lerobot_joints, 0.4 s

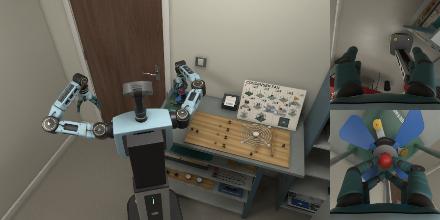R joints 98 42 -102 58 -81 88 93, 595 -346 146, 0 0 -100, -21 98 0, 21, tips 19 -18 131, 19 19 131, -19 6 126, -19 -5 126. L joints 126 80 -91 121 -66 115 -43, 339 321 314, 0 0 -100, 0 -100 0, 112, tips 19 66 131, 19 -66 131, -19 -66 131, -19 66 131. Torso joints 734. Base. Camera -994 19 1457, 72 -11 -69, -18 -98 -4
{"right_j1.pos": 97.9, "right_j2.pos": 41.8, "right_j3.pos": -101.8, "right_j4.pos": 57.7, "right_j5.pos": -81.5, "right_j6.pos": 87.7, "right_j7.pos": 93.0, "right_grip.pos": 19, "right_thumb_x.pos": 18.5, "right_thumb_y.pos": -18.3, "right_thumb_z.pos": 130.5, "right_index_x.pos": 18.6, "right_index_y.pos": 19.2, "right_index_z.pos": 130.8, "right_middle_x.pos": -18.6, "right_middle_y.pos": 5.6, "right_middle_z.pos": 126.4, "right_ring_x.pos": -18.6, "right_ring_y.pos": -4.9, "right_ring_z.pos": 126.5, "left_j1.pos": 125.9, "left_j2.pos": 80.1, "left_j3.pos": -91.4, "left_j4.pos": 121.4, "left_j5.pos": -65.5, "left_j6.pos": 115.0, "left_j7.pos": -43.3, "left_grip.pos": 100, "left_thumb_x.pos": 18.6, "left_thumb_y.pos": 66.1, "left_thumb_z.pos": 131.1, "left_index_x.pos": 18.6, "left_index_y.pos": -66.1, "left_index_z.pos": 131.0, "left_middle_x.pos": -18.6, "left_middle_y.pos": -66.1, "left_middle_z.pos": 131.0, "left_ring_x.pos": -18.6, "left_ring_y.pos": 66.1, "left_ring_z.pos": 131.0, "t1.pos": 733.5, "forward.pos": 0.0, "left.pos": 0.0, "turn_left.pos": 0.0}

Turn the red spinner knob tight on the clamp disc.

{"right_j1.pos": 100.2, "right_j2.pos": 44.0, "right_j3.pos": -105.8, "right_j4.pos": 59.0, "right_j5.pos": -79.6, "right_j6.pos": 86.6, "right_j7.pos": 154.3, "right_grip.pos": 6, "right_thumb_x.pos": 18.7, "right_thumb_y.pos": 3.3, "right_thumb_z.pos": 121.5, "right_index_x.pos": 18.6, "right_index_y.pos": -12.5, "right_index_z.pos": 114.8, "right_middle_x.pos": -18.6, "right_middle_y.pos": -10.7, "right_middle_z.pos": 117.2, "right_ring_x.pos": -18.6, "right_ring_y.pos": 11.3, "right_ring_z.pos": 117.2, "left_j1.pos": 125.9, "left_j2.pos": 80.2, "left_j3.pos": -91.4, "left_j4.pos": 121.4, "left_j5.pos": -65.5, "left_j6.pos": 115.0, "left_j7.pos": -43.3, "left_grip.pos": 100, "left_thumb_x.pos": 18.6, "left_thumb_y.pos": 66.1, "left_thumb_z.pos": 131.0, "left_index_x.pos": 18.6, "left_index_y.pos": -66.1, "left_index_z.pos": 131.0, "left_middle_x.pos": -18.6, "left_middle_y.pos": -66.1, "left_middle_z.pos": 131.0, "left_ring_x.pos": -18.6, "left_ring_y.pos": 66.1, "left_ring_z.pos": 131.0, "t1.pos": 733.8, "forward.pos": 0.0, "left.pos": 0.1, "turn_left.pos": 0.0}
